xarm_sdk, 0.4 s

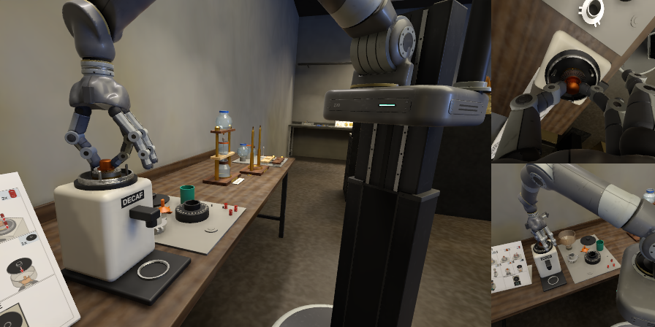R 669 -252 270, 0 0 -100, -91 41 0, 19, tips 0 -23 175, 30 95 176, 0 19 177, -30 95 176. Base. Camera 712 381 388, -54 -81 -21, -84 55 3
arm.set_servo_cartesian([669.3, -251.5, 269.8, 179.9, -0.2, -114.2])
arm.set_gripper_position(107)
arm.move_thumb(0.0, -23.2, 174.9)
arm.move_index(30.3, 95.3, 175.9)
arm.move_middle(0.0, 19.4, 176.9)
arm.move_ring(-30.3, 95.3, 175.9)
base.move(0.0, 0.0, 0.0)

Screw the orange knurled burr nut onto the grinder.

arm.set_servo_cartesian([669.3, -252.0, 268.7, 180.1, -0.2, -113.8])
arm.set_gripper_position(151)
arm.move_thumb(0.0, -28.1, 175.1)
arm.move_index(30.3, 95.0, 176.0)
arm.move_middle(0.0, 23.9, 177.2)
arm.move_ring(-30.3, 95.0, 176.0)
base.move(0.1, 0.0, 0.0)
